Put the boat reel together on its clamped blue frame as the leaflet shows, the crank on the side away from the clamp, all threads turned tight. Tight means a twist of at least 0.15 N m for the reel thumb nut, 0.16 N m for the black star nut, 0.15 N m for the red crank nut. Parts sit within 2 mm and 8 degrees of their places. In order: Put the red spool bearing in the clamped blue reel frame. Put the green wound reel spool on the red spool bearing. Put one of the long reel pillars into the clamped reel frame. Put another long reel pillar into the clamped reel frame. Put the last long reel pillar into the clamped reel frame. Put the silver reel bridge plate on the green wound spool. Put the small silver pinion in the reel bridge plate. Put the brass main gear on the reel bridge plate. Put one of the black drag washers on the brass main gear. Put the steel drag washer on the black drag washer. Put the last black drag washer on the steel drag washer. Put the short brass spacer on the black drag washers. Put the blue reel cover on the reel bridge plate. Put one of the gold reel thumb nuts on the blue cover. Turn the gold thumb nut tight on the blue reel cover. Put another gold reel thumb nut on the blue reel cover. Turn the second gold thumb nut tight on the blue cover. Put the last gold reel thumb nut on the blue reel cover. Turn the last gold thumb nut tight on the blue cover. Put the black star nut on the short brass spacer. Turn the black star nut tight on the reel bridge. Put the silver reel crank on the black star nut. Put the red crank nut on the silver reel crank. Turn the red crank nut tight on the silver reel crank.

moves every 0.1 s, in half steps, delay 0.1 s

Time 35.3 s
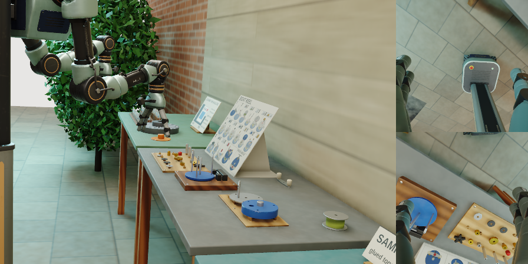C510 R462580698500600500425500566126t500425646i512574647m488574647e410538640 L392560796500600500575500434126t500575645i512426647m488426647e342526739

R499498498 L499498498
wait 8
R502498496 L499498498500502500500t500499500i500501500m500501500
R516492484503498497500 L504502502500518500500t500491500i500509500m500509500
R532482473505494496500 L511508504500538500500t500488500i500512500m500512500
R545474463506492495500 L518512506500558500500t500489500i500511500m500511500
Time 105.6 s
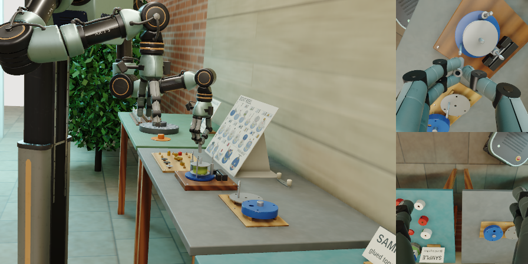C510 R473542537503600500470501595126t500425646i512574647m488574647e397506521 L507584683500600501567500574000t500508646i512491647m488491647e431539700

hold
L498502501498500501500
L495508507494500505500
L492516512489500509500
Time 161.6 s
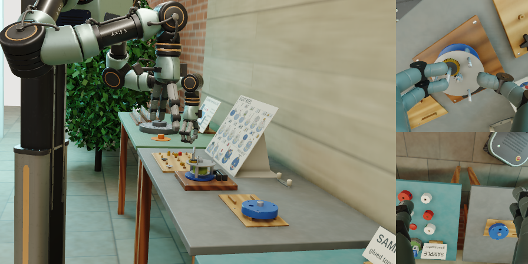C510 R483542525503600500463501593126t500425646i512574647m488574647e409506505 L496591703503600500536499593033t500526629i512475630m488476631e418529726

L448566584
L449568583
L451566579498502501500
L453564575
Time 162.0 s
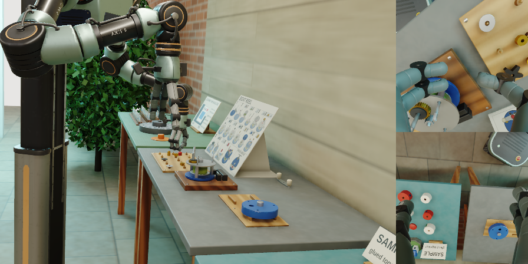C510 R483542526503600500463501593126t500425646i512574647m488574647e409506505 L485604721501600500537499593033t500526629i512475630m488476631e413518741

L460552561
L472536544
L483518524
hold
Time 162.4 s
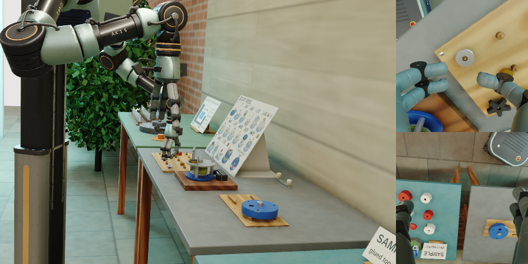C510 R483542526503600500463501593126t500425646i512574647m488574647e409506505 L478615734500600499537500593033t500526629i512475630m488476631e411514744

L499498498501500502500
hold
hold
hold
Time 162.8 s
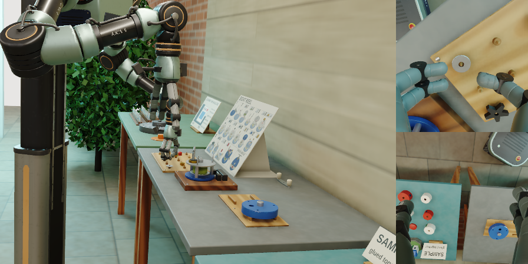C510 R483542526503600500463501593126t500425646i512574647m488574647e409506505 L477616735500600500537500593033t500526629i512475630m488476631e411514744

hold
hold
hold
L499498498
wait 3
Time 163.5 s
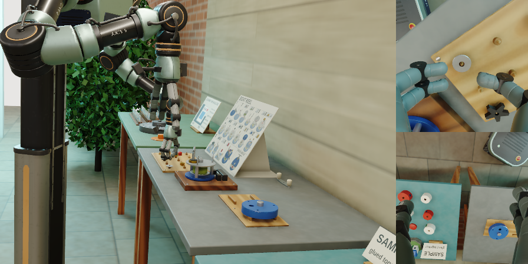C510 R483542526503600500463501593126t500425646i512574647m488574647e409506505 L477616735500600500537500593033t500526629i512475630m488476631e411514744

L498520501
L498542501
L497552500
L497542500
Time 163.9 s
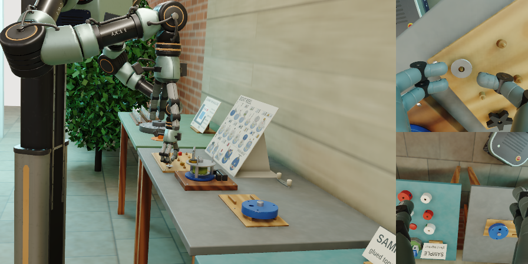C510 R483542526503600500463501593126t500425646i512574647m488574647e409506505 L477622735500600500537500593033t500526629i512475630m488476631e411517740

L498524501
L498510501
hold
hold
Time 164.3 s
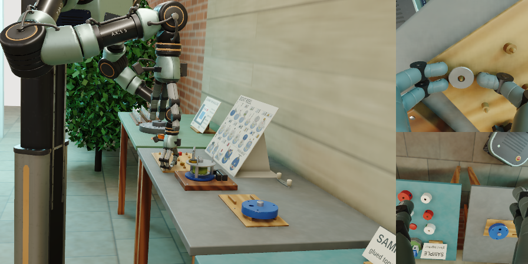C510 R483542526503600500463501593126t500425646i512574647m488574647e409506505 L477626735500600500537500593033t500526629i512475630m488476631e413521736

Lt500496500i500504500m500505500
Lt500495500i500505500
Li500505500m500505499
Lt500497500i500505500m500505499
Lt500497500i500505500m500505500
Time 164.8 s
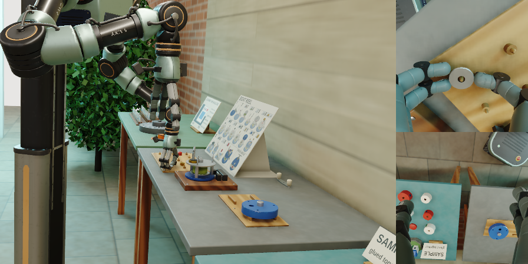C510 R483542526503600500463501593126t500425646i512574647m488574647e409506505 L477626735500600500537500593025t500522629i512479630m488480631e412521736

Lt500502500i500505500m500501500
Lt500501500i500501500
Lt500498498m500502498
Li500500499
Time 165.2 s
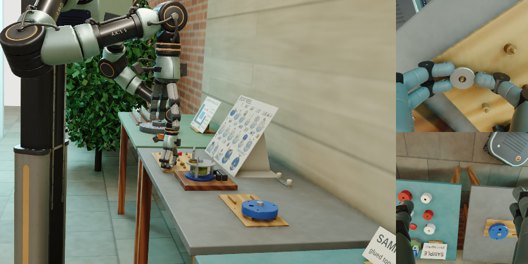C510 R483542526503600500463501593126t500425646i512574647m488574647e409506505 L477626735500600500537500593024t500523630i512483631m488482631e412521736

Lt500497499m500502499
Lt500497500i500502499m500502500
Lm500503500
hold
